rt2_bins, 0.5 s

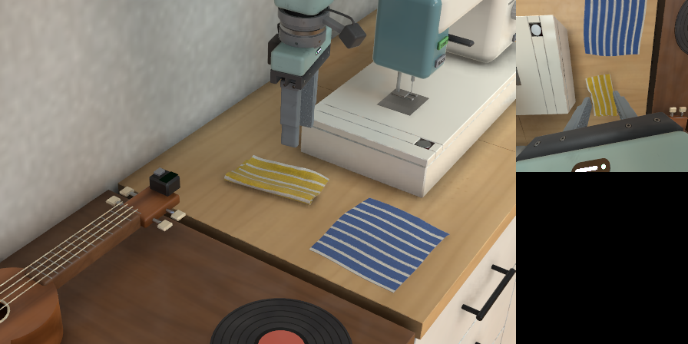R 720 -117 109, 1 0 -100, -19 98 -1, 49. Camera 153 798 763, 47 -68 -56, -82 -58 1

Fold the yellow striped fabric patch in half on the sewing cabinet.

0 122 130 131 128 128 128 70
